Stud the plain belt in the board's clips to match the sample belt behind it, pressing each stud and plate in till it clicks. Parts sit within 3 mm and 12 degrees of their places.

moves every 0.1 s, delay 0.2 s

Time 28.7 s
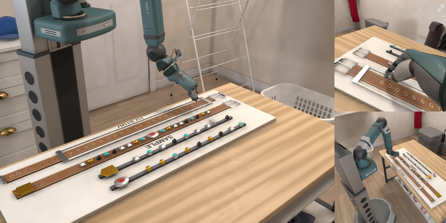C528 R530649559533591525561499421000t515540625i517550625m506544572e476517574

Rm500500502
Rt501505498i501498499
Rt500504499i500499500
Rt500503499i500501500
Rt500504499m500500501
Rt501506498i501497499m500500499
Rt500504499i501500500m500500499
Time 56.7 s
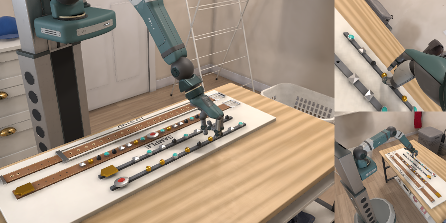C528 R540653498500600500577499436012t515528624i515566625m507544574e470535551

R500503500
hold
Rt500503500i500497500
hold
Ri500496500
Rt500503500i500496500
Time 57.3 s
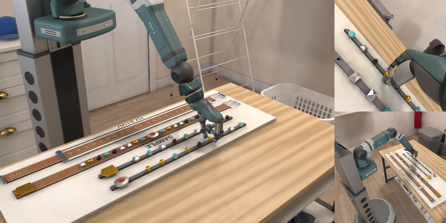C528 R540655498501600500577499436010t515529624i515565625m507544574e470537551

hold
Rt500503500i501496500
Rt500503500i501496500
Rt500501500i500499500
Rt500502499i500498499m500500498
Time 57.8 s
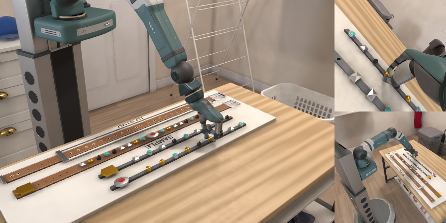C528 R540655498501600500577499436005t515532624i515561625m507544574e470537551

R500495500t500504499i500496499m500500497
R500490501
R499486504m500500497
R497486510500499500500m500500497
R495489521500498500500
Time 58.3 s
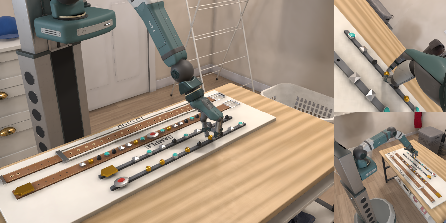C528 R540652498501600500577499436004t515532624i516560626m507544571e470534552

R492492531500496500500
R490495540500495500500
R489499545500495500500
R489501547501495500500
R489500547501494501500
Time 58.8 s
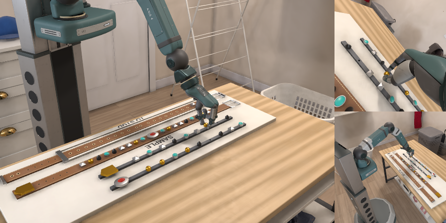C528 R536648514501600499581498441004t515532624i516560626m507544569e470522558

R489500548500493501500
R489500548500493500500
R489501548501493500500
R490501547501493501500
R490503543501493501500
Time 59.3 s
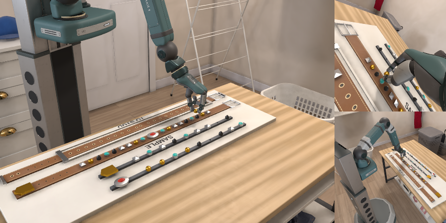C528 R530648536501600499587498450004t515532624i516560626m507544569e471515566

R492506537500494500500
R495511526500496500500
R497514516501498500500
R499512508501499500500
R500510503
